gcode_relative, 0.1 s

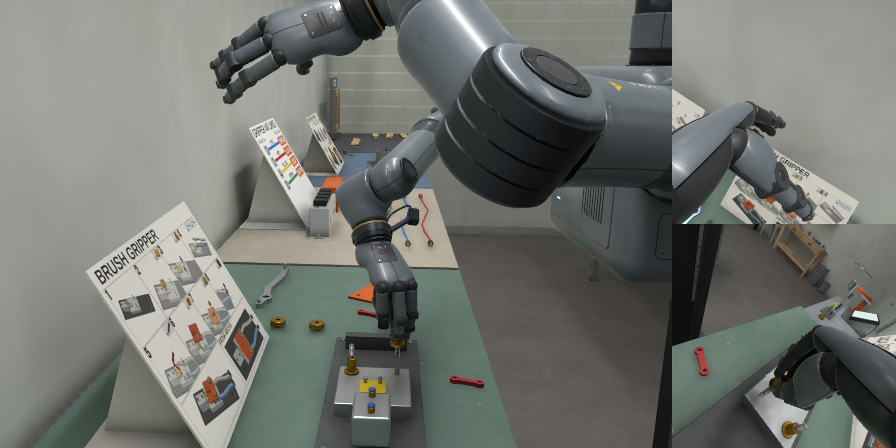R 353 -109 107, -5 3 -100, -28 96 4, 5, tips 16 37 123, 24 58 124, 6 59 124, -14 43 56. L 540 2 500, 49 -68 -55, -80 -60 4, 96, tips 17 13 122, 29 -106 123, 6 -107 125, -18 -107 121. Base. Camera 444 855 505, 1 -97 -23, -100 -1 0

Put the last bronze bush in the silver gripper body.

T1 G91 G1 X0.1 Y-0.1 Z-0.7 A-0.3 B-0.2 C0.2 S0.0
